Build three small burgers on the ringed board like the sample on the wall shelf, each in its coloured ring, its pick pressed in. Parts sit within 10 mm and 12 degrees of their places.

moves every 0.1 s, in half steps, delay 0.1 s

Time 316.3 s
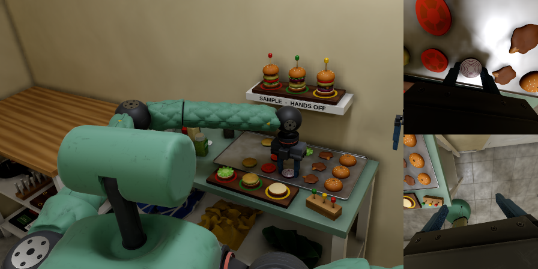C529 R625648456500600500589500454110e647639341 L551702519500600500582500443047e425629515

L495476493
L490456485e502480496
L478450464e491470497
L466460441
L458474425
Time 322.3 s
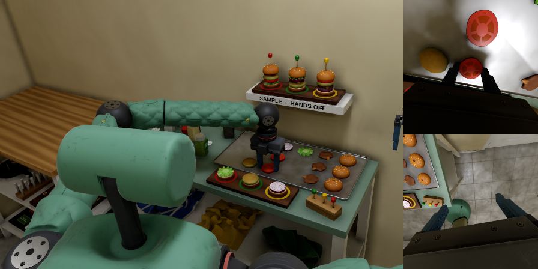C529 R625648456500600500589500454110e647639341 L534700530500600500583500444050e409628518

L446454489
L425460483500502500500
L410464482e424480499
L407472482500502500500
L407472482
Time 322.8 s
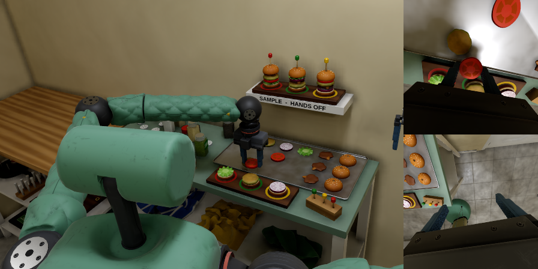C529 R624647456500600500589500454110e647639341 L516692526500600500582500443050e390621518

L410474482
L418480484
L434490485e448496492
L453502489
L474510494
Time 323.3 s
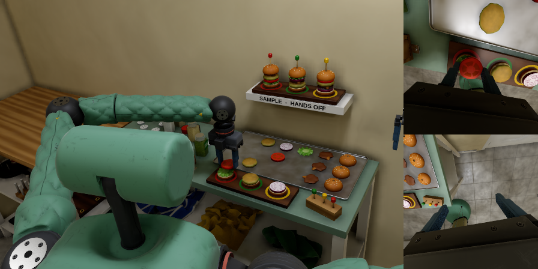C529 R625647456500600500589500454110e647640341 L497689523500600500582500443050e372619515

L488508496500502500500
hold
L497496499500500500500
L499496498
L499498498
L499508498
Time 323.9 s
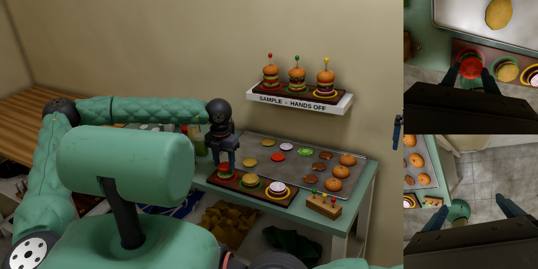C529 R625648456500600500589500454110e647640341 L496690523500600500582500443050e370620515

L497516499
L497514499
L497508499500500500518
hold
hold
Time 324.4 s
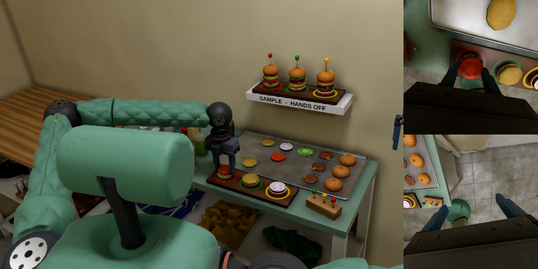C529 R625648456500600500589500454110e647640341 L496694523500600500582500443068e371622516

hold
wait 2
L503472498
L513448498502502499500
L545442498503506498500
L577456498505510497500e578482507
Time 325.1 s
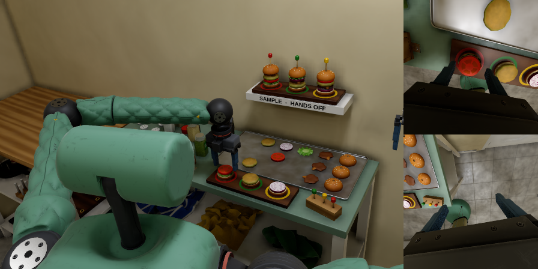C529 R625648456500600500589500454110e647640341 L499687523501600501581500442068e374618516

L599482500505512494500e597498511
L608502501505514494500e604512511
L607516499505516494500e606524509
L605514501507516493500e603522504
L605514501509516492500e600524501
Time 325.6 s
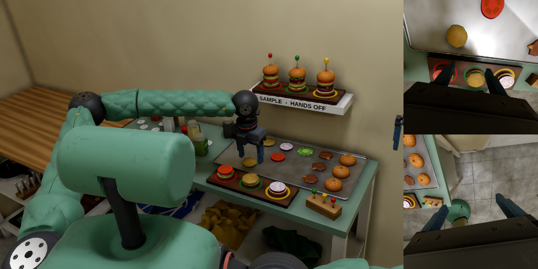C529 R625648457500600500589500454110e647639342 L528686523506600505573499431068e398619517

L607516499509516492500e605526498
L609516500509516492500e608528494
L609514500507516493500e607528489
L609514500507514493500
L605514501507512493500
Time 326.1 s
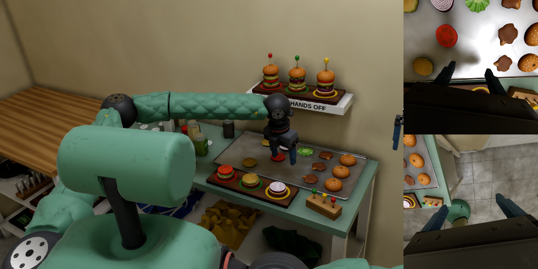C529 R625648456500600500589500454110e647639341 L555690523512599509563499422068e424624515

L594514498505510494500
L580510500504508495500
L558506499
L538504498503502498500
L519500499
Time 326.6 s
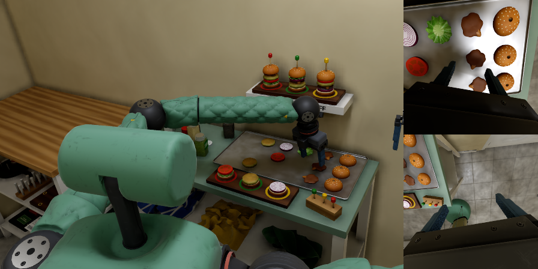C529 R625648456500600500589500454110e647639342 L577694523516598512557500418068e441628511

hold
hold
hold
L500516500
L502534503
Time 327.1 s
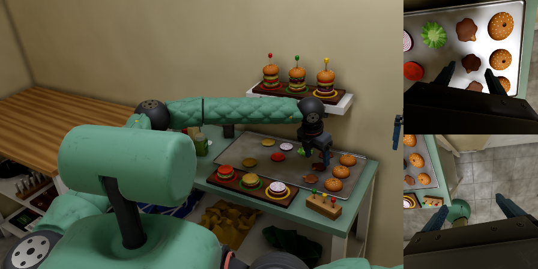C529 R625648456500600500589500454110e647639341 L578694524517598512557500418068e442629510

L504538502
L501524502
L500512500
hold
hold
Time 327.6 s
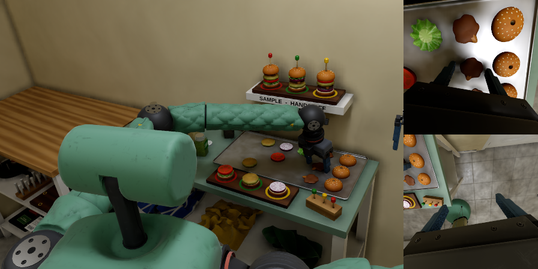C529 R625648456500600500589500454110e647639341 L579702525517598512557500418068e443633510

L498494497499500498475
hold
L497496499
hold
hold
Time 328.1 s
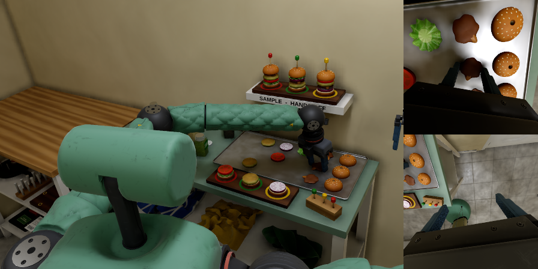C529 R625648456500600500589500454110e647639341 L579702524517598512557500418048e443633511

hold
hold
L488472496
L473448492500496500500
L440444483500490500500
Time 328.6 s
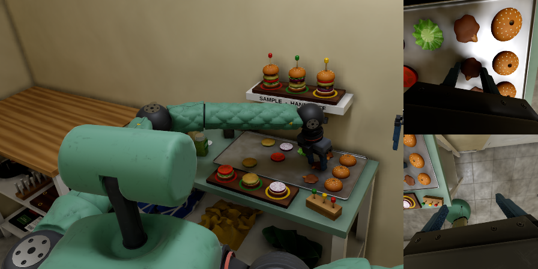C529 R625648456500600500589500454110e647639342 L575695524517598512559500419047e440630511

L410460475500486500500
L391474473500482500500e418472518
L387486471498480501500e415472515
L387490471498478501500e419480512
L386490469498478501500
